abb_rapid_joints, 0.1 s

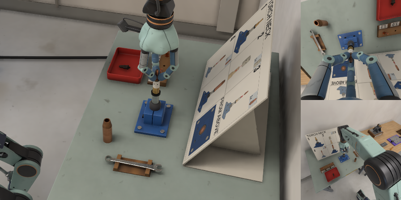R joints 13 26 75 2 69 -53, 540 -121 158, 0 0 -100, 77 64 0, 5, tips 0 -11 147, 8 6 147, -9 6 146. Torso joints 224. Camera 526 -1018 907, 0 73 -68, 100 3 4
MoveAbsJ [12.8,26.5,74.9,2.3,69.0,-53.0], vmax, fine, tool0;
g_MoveTo 5.1;
Set_thumb [0.0,-10.7,146.5];
Set_index [8.4,5.6,146.5];
Set_middle [-9.4,5.5,146.4];
Set_torso [224.4];

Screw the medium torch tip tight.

MoveAbsJ [12.9,26.4,75.0,2.3,68.9,-25.2], vmax, fine, tool0;
g_MoveTo 0.0;
Set_thumb [0.0,0.7,140.2];
Set_index [-3.6,-3.5,138.5];
Set_middle [4.3,-2.2,138.0];
